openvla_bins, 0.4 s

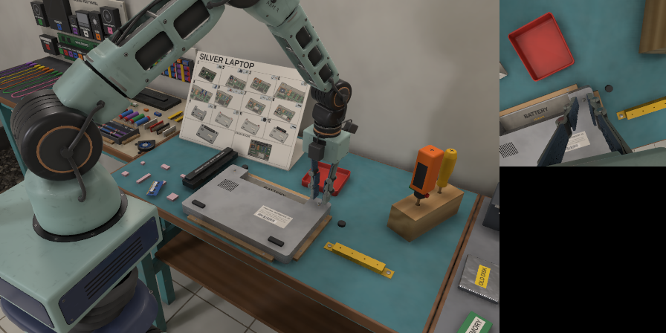R 182 68 1037, 2 83 56, 76 36 -55, 22. Base. Camera 709, -2 -83 -56

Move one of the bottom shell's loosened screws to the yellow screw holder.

129 131 130 128 129 129 41 128 128 128
